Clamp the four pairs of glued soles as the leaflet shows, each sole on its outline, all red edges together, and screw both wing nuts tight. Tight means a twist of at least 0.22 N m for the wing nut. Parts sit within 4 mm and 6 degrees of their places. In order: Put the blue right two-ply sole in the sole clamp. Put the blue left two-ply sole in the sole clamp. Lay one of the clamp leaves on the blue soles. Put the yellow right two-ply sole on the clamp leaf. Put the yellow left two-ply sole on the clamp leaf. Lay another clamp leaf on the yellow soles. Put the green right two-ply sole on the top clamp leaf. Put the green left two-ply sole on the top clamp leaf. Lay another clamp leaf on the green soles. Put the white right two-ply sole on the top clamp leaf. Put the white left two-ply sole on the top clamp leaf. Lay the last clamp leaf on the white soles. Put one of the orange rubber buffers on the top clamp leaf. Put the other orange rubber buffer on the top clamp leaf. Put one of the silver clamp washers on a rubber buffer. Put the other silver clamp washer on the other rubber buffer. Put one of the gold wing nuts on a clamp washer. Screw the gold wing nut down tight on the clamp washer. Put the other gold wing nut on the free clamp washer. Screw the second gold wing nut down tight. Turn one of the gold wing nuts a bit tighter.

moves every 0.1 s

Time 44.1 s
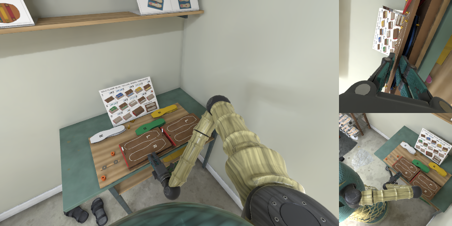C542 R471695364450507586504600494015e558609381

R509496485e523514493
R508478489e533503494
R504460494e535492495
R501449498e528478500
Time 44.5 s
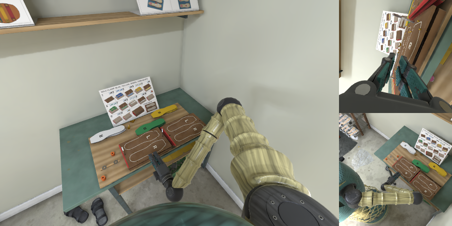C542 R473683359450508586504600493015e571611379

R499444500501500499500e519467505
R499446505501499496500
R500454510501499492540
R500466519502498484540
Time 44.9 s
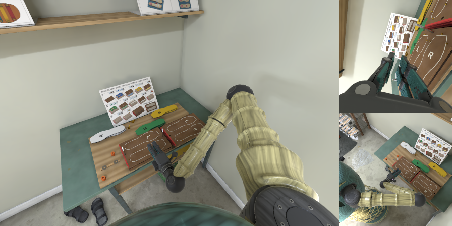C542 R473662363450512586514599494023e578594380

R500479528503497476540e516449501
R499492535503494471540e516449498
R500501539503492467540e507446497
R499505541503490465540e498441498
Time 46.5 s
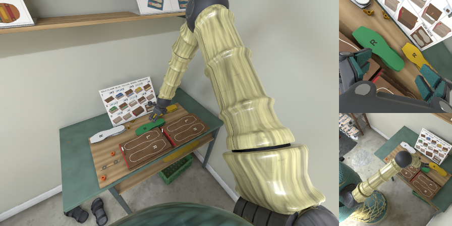C542 R475671438476589539547476585111e523512369

R500509549492463475500
R502510550491462477500
R502511550490462480500
R501510547489464484500e499555522
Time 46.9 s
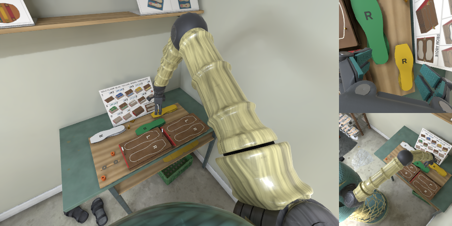C542 R476675460491599514484485598111e513527374

R501508543489467487500
R501505532491474492500
R502503521495483495500
R502501510498492498500
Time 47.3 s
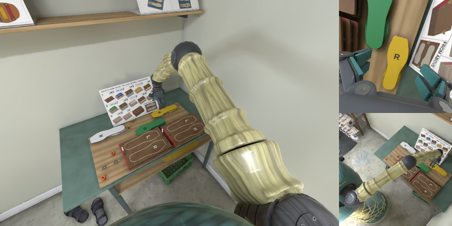C542 R477677472500600500451500587111e513549380

hold
R500499500
R498499500
hold
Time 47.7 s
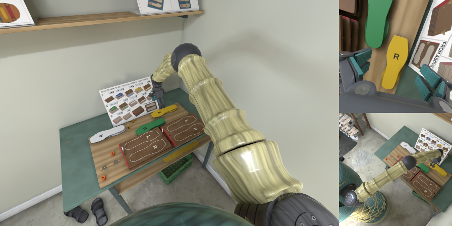C542 R477677473500600500451500587111e513551381

hold
R500497499
R501494499
R503491502
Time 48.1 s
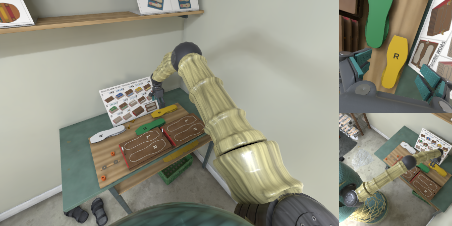C542 R477675473500600500451500587111e513549381

R507490506
R517495513
R527502519500501500500
R532508523
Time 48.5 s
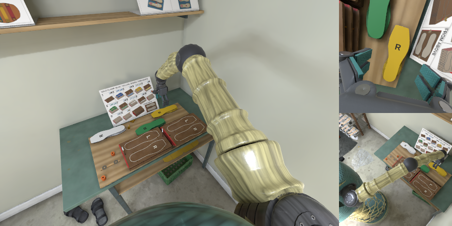C542 R486674480500600500451500587111e518552382

R531508523500501500500
R524506517
R515503510
R506501504
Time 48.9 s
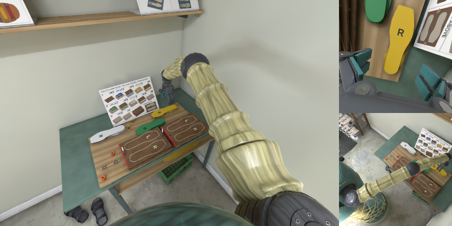C542 R495677486500600500452500588111e523560384

R502500500
hold
hold
hold
hold
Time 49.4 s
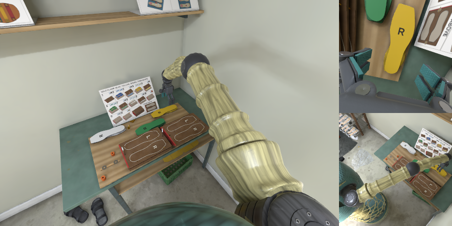C542 R496677486500600500452500588111e523560385

R498500500
R497500500
hold
hold
hold
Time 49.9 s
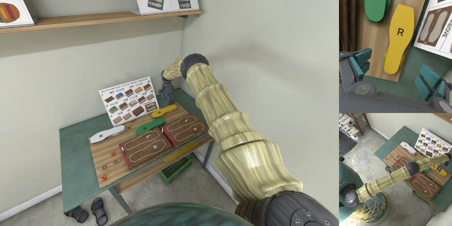C542 R495677486500600500452500588111e523561385

R500510499500501500461
R500522499
R500534500
R500538500
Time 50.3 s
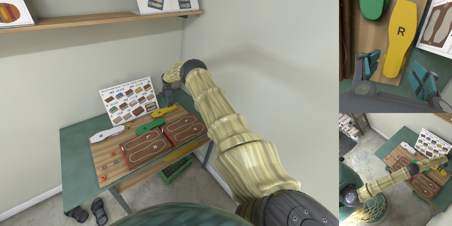C542 R495686486500600500453500588072e522569385

R500535499
R500527499
R500518499
R500511499
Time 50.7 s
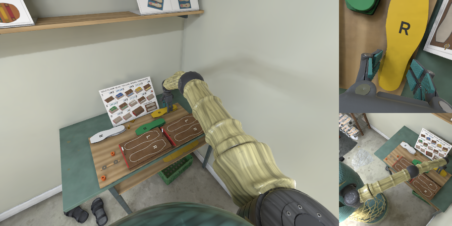C542 R495698486500600499453501588072e521581385

R500505500
hold
hold
R499499499500500500481
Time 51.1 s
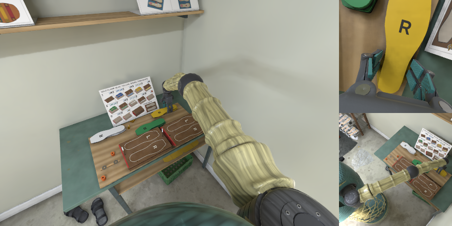C542 R495700486500600500453500588072e521582385

hold
R500499500
hold
hold
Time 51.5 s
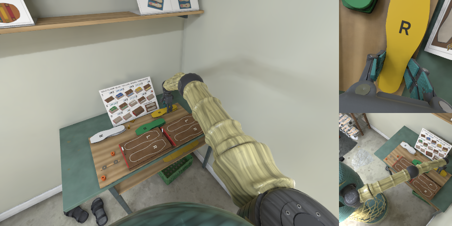C542 R495700486500600500453500588058e521582385

hold
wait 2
R501500499
hold
R501501500
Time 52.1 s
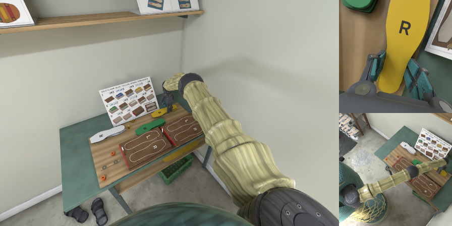C542 R495700486500600500453500588057e521582385

hold
R502501500
hold
hold
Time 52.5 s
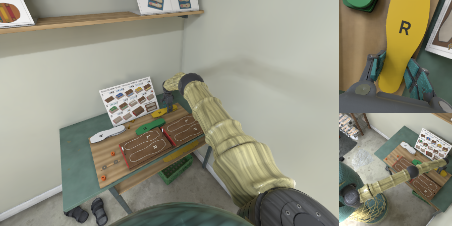C542 R496700486500600500453500588057e522582385

Re508501501
Re514504501
Re519506502
R500501500e517506501
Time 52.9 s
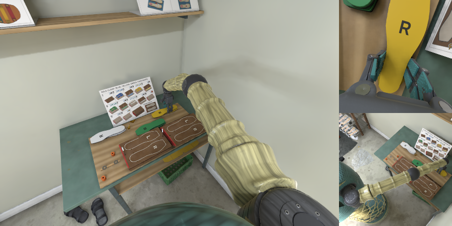C542 R496700486500600500453500588057e526583386

R498501499e513506501
R498500499500500500500e512505501
Re513507501
Re514509501
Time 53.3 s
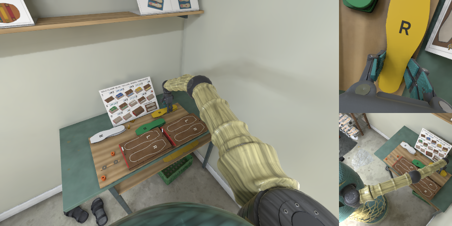C542 R496700486500600500453500588057e532585386

Re514509500
Re512509500
R499500500
hold
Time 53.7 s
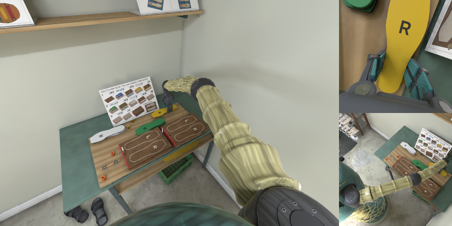C542 R496700486500600500453500588057e536588386

hold
R499489500
R499475500
R500457500
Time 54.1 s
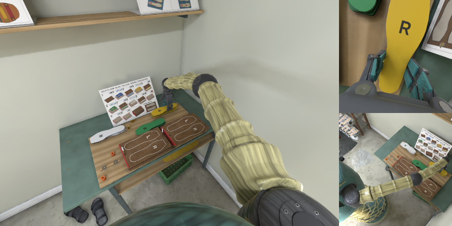C542 R495693486500600500453500588057e537584386

R500446498e516460502
R499440499e517460500
R500441499
R498447495499503500500
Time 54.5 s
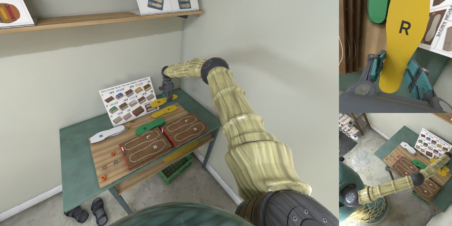C542 R495669486500600500453500588057e545566386

R496452490499508500500
R494462480500516500500
R491471470500523500500
R487483461499530500500
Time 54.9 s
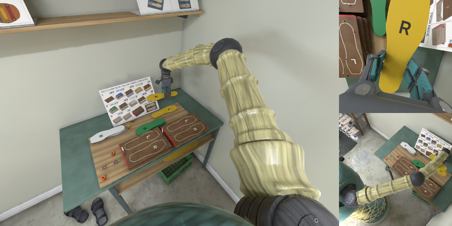C542 R492654476500600501480499598057e550547384

R484491454498536500500
R482497448498539500500e490456487
R482498446499542500500e481453484
R481498445499543499500e477456483
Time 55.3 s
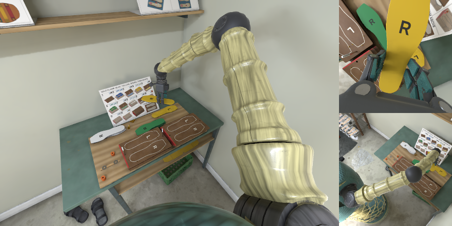C542 R485653454500600501540499592057e547527378

R481498444499543499500
R482499445499543500500
R482500445499543500500
R481499445499543500500
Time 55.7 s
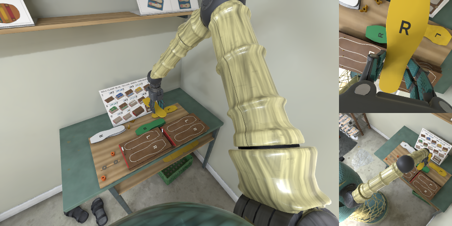C542 R476653430500600500587500549057e533510369

R480499444499543500500
R480499444499543500500
R481499445499543499500e453475468
R482499446499543499500
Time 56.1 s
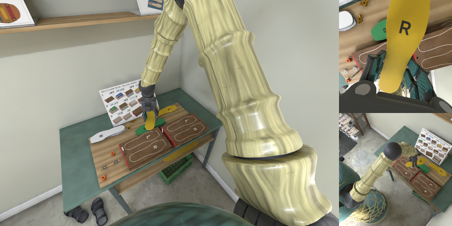C542 R468653406500600500599500485057e512496356

R482500446499542500500
R482500446500542500500
R482500447500542500500
R484504452500537500500e466493470
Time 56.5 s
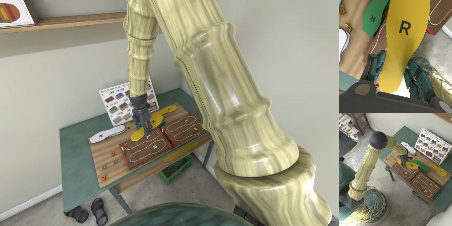C542 R459653383500600500570500429057e491489339

R487512460499531500500
R492522474499521500500
R495531485499512500500
R497538493500506500500
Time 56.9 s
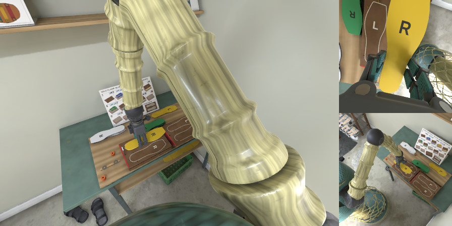C542 R456664373500600499547499412057e480493335

R499541498
R501534500
R501524500
R500512500
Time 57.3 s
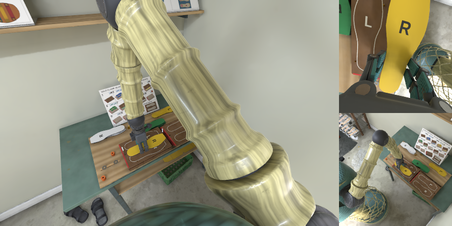C542 R456677373500600499547499412057e474504342

R500504499
hold
hold
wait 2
R499507500
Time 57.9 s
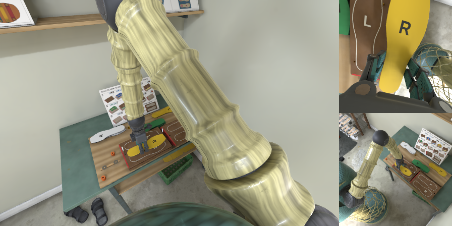C542 R456678373500600500547500412057e474505342

R500515501
R500523503
R500527503500499500500
R500523502
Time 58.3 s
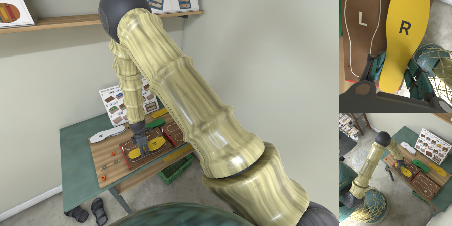C542 R456687374500600499547499412057e472513347

R500516500
R500509499
R500505500501500500517
hold
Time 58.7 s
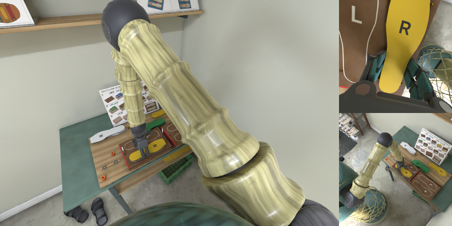C542 R456692374500600500548500412059e471518349

R500501500
hold
hold
hold
R500495500
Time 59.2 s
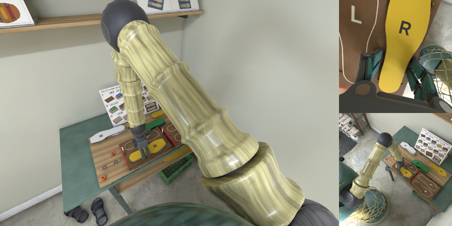C542 R456693374500600500548500412074e470518349

R501491501
R502488508
R504487518499500500537
R507490535499499500500
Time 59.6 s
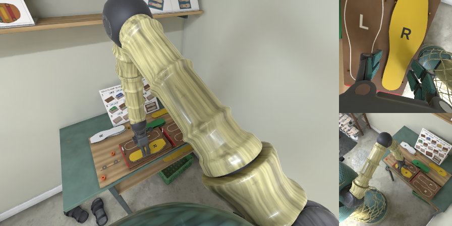C542 R457688378500600500548500412077e473515349

R510494548
R512496554500499500500e525508522
R512495556
R512495555501499500500
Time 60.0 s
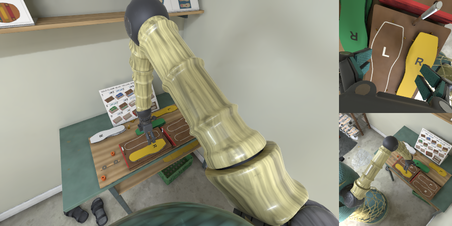C542 R462685400500600499549499413111e484518357

R512496555501498500500
R512496556
R512496556500499500500
R513495556
